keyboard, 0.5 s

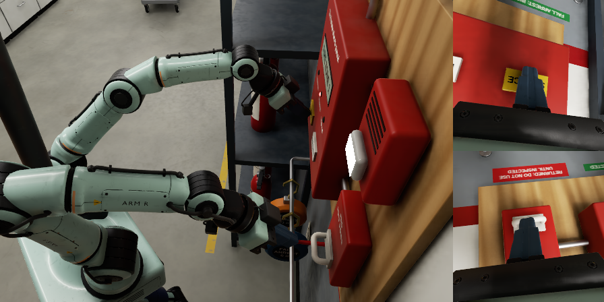R 104 609 346, 71 71 2, -3 0 100, 0. L 186 579 702, 71 71 2, -3 0 100, 0. Camera 1738, -2 71 70, 100 3 0

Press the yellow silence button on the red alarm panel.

R> d7 f10 s1 L> a10 r1 w1
